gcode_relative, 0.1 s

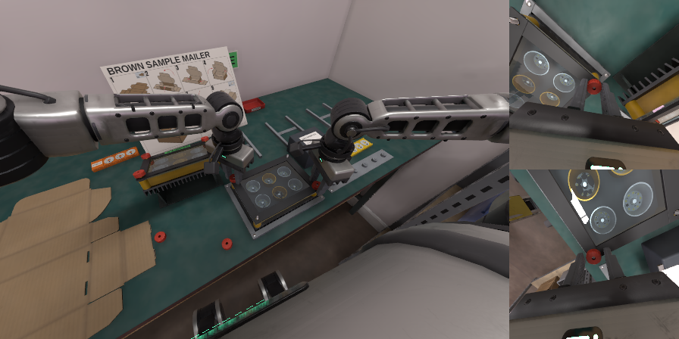R 297 -298 68, 0 0 -100, 98 -18 0, 36. L 411 -90 70, 0 0 -100, 81 59 0, 25. Base. Head -23 50. Camera 111 -30 459, 59 -25 -77, -39 -92 0

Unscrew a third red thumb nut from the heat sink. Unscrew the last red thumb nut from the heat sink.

T1 G91 G1 X0.0 Y0.0 Z0.0 A0.0 B0.0 C0.0 S14.6
T2 G91 G1 X0.0 Y0.0 Z0.0 A0.0 B0.0 C0.0 S14.7
